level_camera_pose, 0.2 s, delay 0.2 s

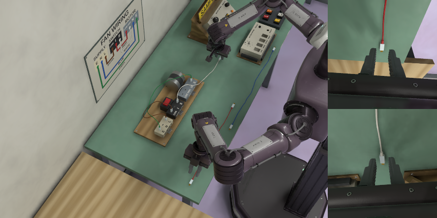R 251 1634 1424, 17 94 30, -88 0 48, 22. L 93 1611 764, -16 94 -30, 87 -1 -49, 22. Base. Camera 1667, -2 83 56, 100 2 0
R563909606517594530412500548022 L523903441484594470587499451022 B500500500

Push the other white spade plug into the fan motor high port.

R563912607517594530412500548022
